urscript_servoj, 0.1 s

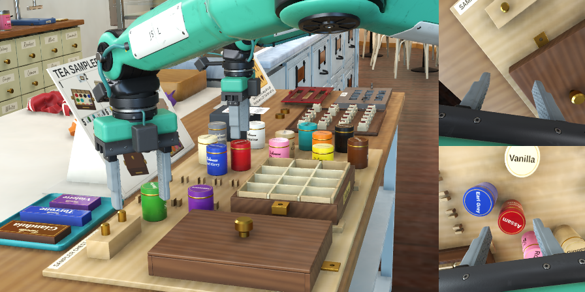R joints 91 36 -98 89 -89 83 -127, 648 -185 101, -1 0 -100, 0 -100 0, 61. L joints 111 49 -123 90 105 -73 -10, 641 349 130, 0 -1 -100, -70 -71 1, 63. Torso joints 556. Base. Camera 231 1196 451, 31 -92 -26, -95 -31 -3
servoj([1.5909, 0.6214, -1.7132, 1.5465, -1.5489, 1.4400, -2.2191]) # right
rq_move(112) # right
servoj([1.9304, 0.8466, -2.1497, 1.5633, 1.8241, -1.2681, -0.1696]) # left
rq_move(109) # left
set_torso([0.556])
set_base([0.000, 0.000, 0.0000])

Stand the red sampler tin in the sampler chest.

servoj([1.5597, 0.6160, -1.7235, 1.5391, -1.5738, 1.4106, -2.2176]) # right
set_base([0.000, 0.000, -0.0001])
